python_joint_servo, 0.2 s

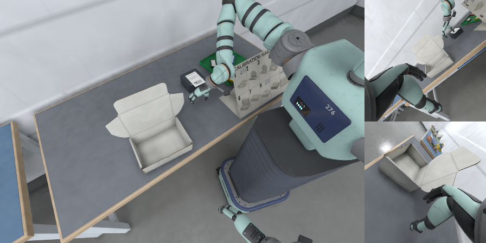R joints 92 93 -119 143 44 -71 115, 365 -317 156, 0 -14 -99, 100 -5 1, 58, tips 13 4 105, 18 75 106, 4 75 105. L joints 126 85 -142 119 -4 20 84, 437 218 262, 12 -23 -97, -46 85 -26, 68, tips 13 1 104, 17 -79 105, 3 -79 105. Torso joints 282. Base. Camera 562 214 842, -10 -53 -84, -96 26 -5
right.servo_j([1.599, 1.615, -2.072, 2.496, 0.763, -1.241, 2.013])
right.gripper.move(0.058)
right.move_thumb(0.013, 0.004, 0.105)
right.move_index(0.018, 0.075, 0.106)
right.move_middle(0.004, 0.075, 0.105)
left.servo_j([2.204, 1.491, -2.471, 2.081, -0.061, 0.347, 1.466])
left.gripper.move(0.068)
left.move_thumb(0.013, 0.001, 0.104)
left.move_index(0.017, -0.079, 0.105)
left.move_middle(0.003, -0.079, 0.105)
torso.move(0.282)
base.move(0.000, 0.000, 0.000)

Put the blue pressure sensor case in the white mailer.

right.servo_j([1.550, 1.829, -2.096, 2.457, 0.670, -1.040, 1.816])
left.servo_j([2.201, 1.490, -2.469, 2.078, -0.061, 0.349, 1.465])
left.move_index(0.017, -0.080, 0.105)
left.move_middle(0.003, -0.080, 0.105)
